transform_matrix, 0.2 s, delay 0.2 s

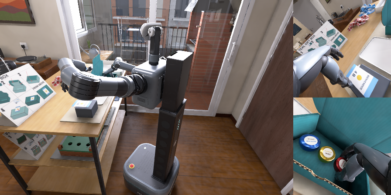R 643 -211 27, 0 1 -100, 88 47 0, 51, tips 16 12 124, 27 80 125, 6 80 125, -15 74 121. L 475 279 188, 3 -4 -100, -100 -5 -3, 83, tips 17 3 124, 28 -95 125, 6 -97 125, -17 -97 121. Base. Camera -350 801 679, 41 -75 -52, -87 -50 4
right matrix: -0.467 0.884 -0.002 0.643 0.884 0.467 0.006 -0.211 0.006 0.001 -1.000 0.027; gripper: 0.051; thumb: 0.016 0.012 0.124; index: 0.027 0.080 0.125; middle: 0.006 0.080 0.125; ring: -0.015 0.074 0.121
left matrix: 0.050 -0.998 0.032 0.475 -0.998 -0.051 -0.037 0.279 0.038 -0.030 -0.999 0.188; gripper: 0.083; thumb: 0.017 0.003 0.124; index: 0.028 -0.095 0.125; middle: 0.006 -0.097 0.125; ring: -0.017 -0.097 0.121
base: 0.000 0.000 0.000

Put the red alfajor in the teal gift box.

right matrix: -0.467 0.884 -0.003 0.642 0.884 0.467 0.006 -0.212 0.007 0.000 -1.000 0.064; gripper: 0.062; thumb: 0.017 0.005 0.124; index: 0.027 0.086 0.125; middle: 0.006 0.087 0.125; ring: -0.016 0.085 0.121
left matrix: 0.168 -0.972 0.163 0.500 -0.974 -0.188 -0.122 0.221 0.150 -0.139 -0.979 0.201; gripper: 0.047; thumb: 0.017 -0.018 0.123; index: 0.026 -0.077 0.125; middle: 0.006 -0.078 0.125; ring: -0.015 -0.077 0.121
